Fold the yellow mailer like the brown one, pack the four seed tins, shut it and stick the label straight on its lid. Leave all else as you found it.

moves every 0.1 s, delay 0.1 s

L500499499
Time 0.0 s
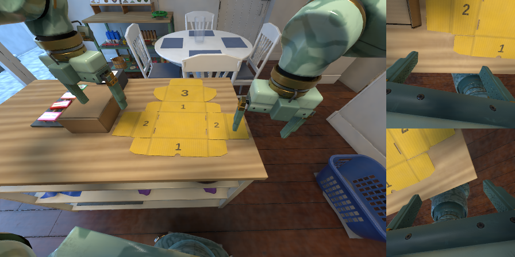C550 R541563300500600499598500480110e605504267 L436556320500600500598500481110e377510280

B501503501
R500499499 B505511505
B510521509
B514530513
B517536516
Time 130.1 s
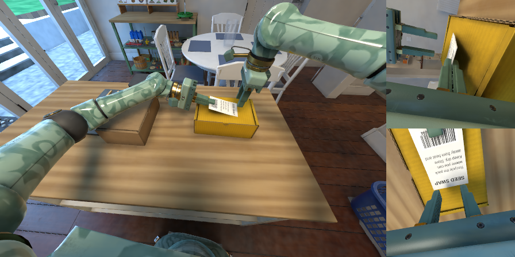C550 R541573343490599504516498599034e590522284 L518577346595526485474597505000e412562306

hold
hold
L500500500
hold
hold
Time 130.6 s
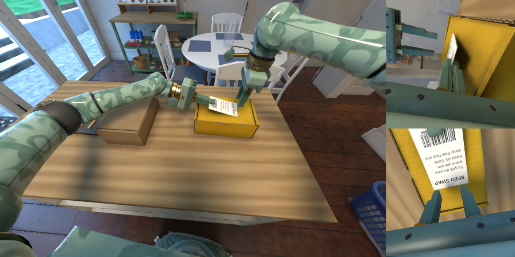C550 R541573343490599504516498599034e590522284 L518577346595526484474597505000e411557308

R496511500e499502500
R493522501501499500500e497510503
R495523500e499513503
R499518499
R500511499
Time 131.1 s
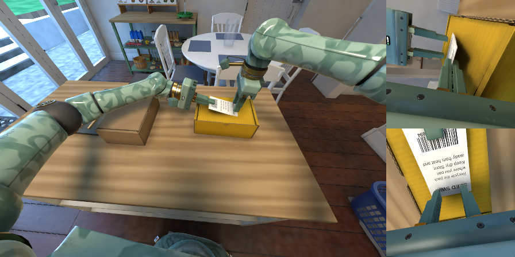C550 R539580343490599504515497599034e589525284 L518577346595526484474597505000e411557308

R500506499
R500507499
L499500499499500501511
L500498499
L499497500
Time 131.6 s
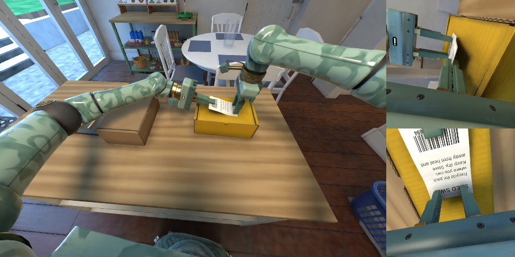C550 R539582343490599504515497599034e590527285 L518577346595526485474597505000e411557308

L493497501500500500500e495504496
L485498502500499499500e490508493
L478498503e486508491
R500507500499500500500 L478501503e488508491
L483505502e492509493
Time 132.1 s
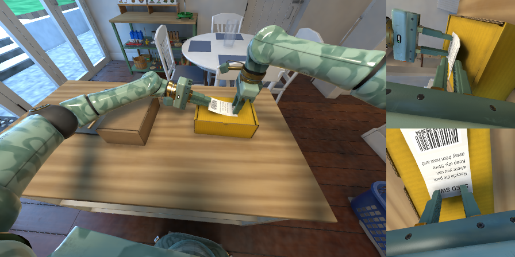C550 R539582343490599505515497599034e590527285 L512576347596526486474597504011e408559306

L488508502e496509494
L495509502e500509496
R499506500 L499508501e502508497
R495506500 L501507500e502506499
R489505501 Le501503500
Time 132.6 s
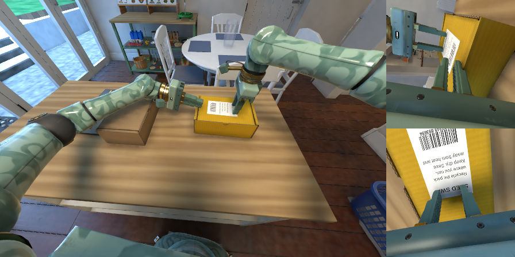C550 R539582343491599504515497599034e589527285 L507579348596526486475597505009e406564303

R479505502
R470505504
R464505505
R464505505
R466505504
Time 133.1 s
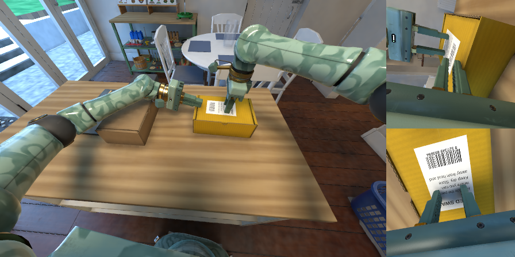C550 R530582345492600504515497599034e581526288 L506578348596525486475597505009e405564303

R469505503
R477505502
R485505501
R492505500
R494505500
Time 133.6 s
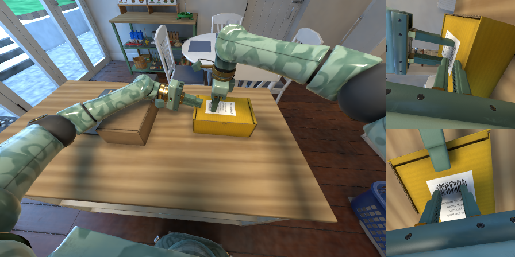C550 R518582346492600504516497599034e571527291 L506579348596525486475597505009e405564303

hold
hold
R498493500 L503503498
R501480499500500502526 L503499498e502502500
R510463498500500503500 L502487498e503502500
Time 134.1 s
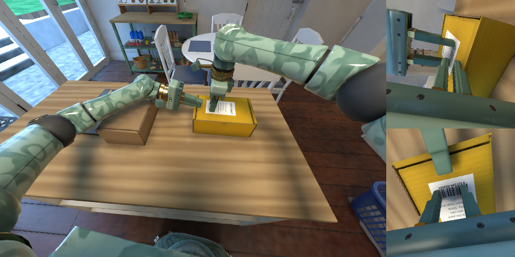C550 R517581346491600504515498599034e571526291 L506578348596525486475597504009e405564302

R520456496500500504500 L500473499500500502540e502498501
R536466494500500504500 L490468500501500505540e496490502
R550482493499499504500 L478472502501500509529e489482502
R557489492499499505500 L467479505501500511500
R558490491500500504500 L459485506502501512500
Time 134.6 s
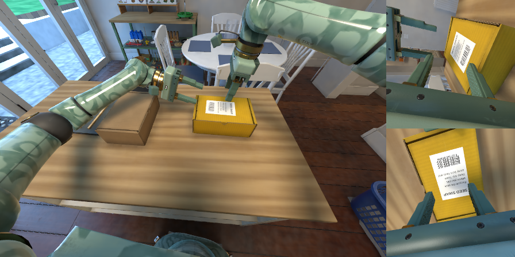C550 R532564344485599504515498599060e585519285 L502567348593533487467594505060e403561303

R557489491500500504500 L455489505502501512500
R557489492499500504500 L458490505501501510500
R558490492499500504500 L474494503501501506500
R554491492499500504500
R534494495 L500500500500500501500
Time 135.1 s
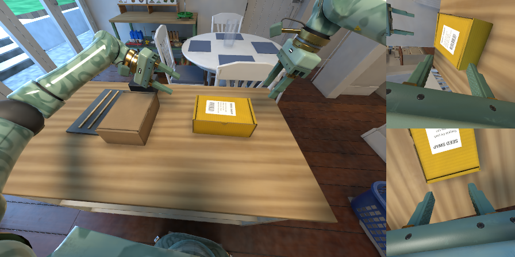C550 R563558339476597504515499599060e606520273 L481561351586550487451587508060e395551301

R511498498
hold
hold
hold
hold
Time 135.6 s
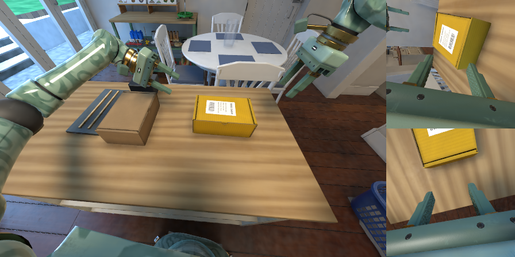C550 R572557338474597503515500599060e609521270 L481561352585551487450586508060e395550301

hold
R500500500
R500500500
hold
hold
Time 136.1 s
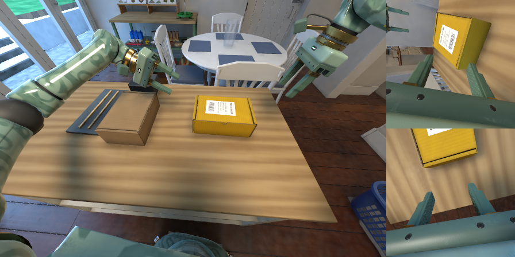C550 R572557338475597503515500599060e609521270 L481561352585551487450586508060e395550301

hold
hold
hold
hold
hold
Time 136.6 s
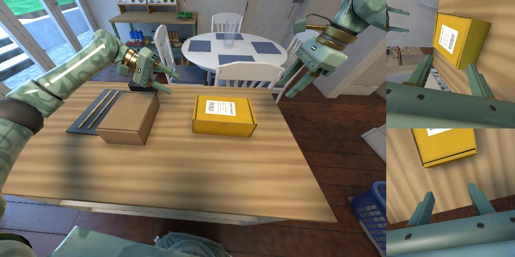C550 R572557338475597503515500599060e609521270 L481561352585551487450586508060e395550301

done
